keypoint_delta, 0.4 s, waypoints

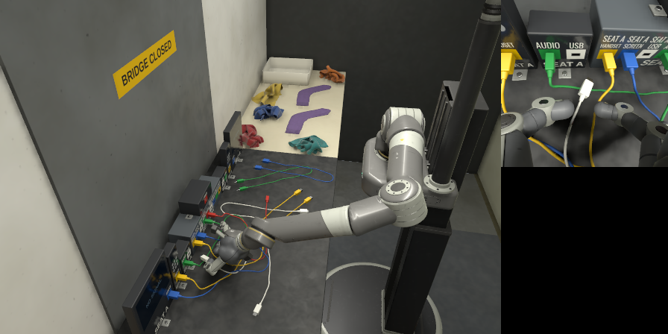R -165 1006 893, -63 71 32, 37 -9 93, 25, tips 0 -26 158, 30 125 157, 0 23 160, -30 118 163. Camera 1047, -2 58 82, 100 3 0

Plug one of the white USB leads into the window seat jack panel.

R496500497508503509505503498t500505500i500500500m500495500r500506494
